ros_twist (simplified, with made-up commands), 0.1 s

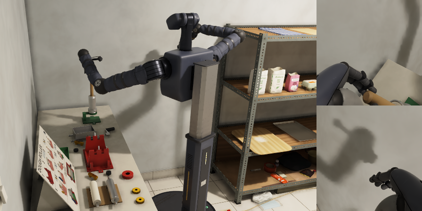R 458 -438 447, 0 0 -100, 100 0 0, 96, tips 15 -12 123, 21 106 124, 4 106 125, -13 107 122, -28 104 102. L 672 244 307, 0 0 -100, -68 73 0, 13, tips 15 -33 124, 23 -62 125, 5 -60 125, -10 -43 56, -22 -41 51. Base. Camera -1157 1358 961, 67 -64 -37, -68 -73 4

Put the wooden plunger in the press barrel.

right_twist: {linear: {x: 0.000, y: 0.000, z: 0.000}, angular: {x: 0.00, y: 0.00, z: 0.00}}
right_gripper: {position: 0.096}
right_thumb: {thumb_x: 0.000, thumb_y: 0.000, thumb_z: 0.000}
right_index: {index_x: 0.000, index_y: 0.000, index_z: 0.000}
right_middle: {middle_x: 0.000, middle_y: 0.000, middle_z: 0.000}
right_ring: {ring_x: 0.000, ring_y: 0.000, ring_z: 0.000}
right_little: {little_x: 0.000, little_y: 0.000, little_z: 0.000}
left_twist: {linear: {x: 0.009, y: 0.001, z: -0.144}, angular: {x: 0.00, y: 0.00, z: 0.00}}
left_gripper: {position: 0.000}
left_thumb: {thumb_x: 0.000, thumb_y: 0.000, thumb_z: 0.000}
left_index: {index_x: 0.000, index_y: 0.000, index_z: 0.000}
left_middle: {middle_x: 0.000, middle_y: 0.000, middle_z: 0.000}
left_ring: {ring_x: 0.000, ring_y: 0.000, ring_z: 0.000}
left_little: {little_x: 0.000, little_y: 0.000, little_z: 0.000}
cmd_vel: {linear: {x: 0.000, y: 0.000}, angular: {z: 0.00}}
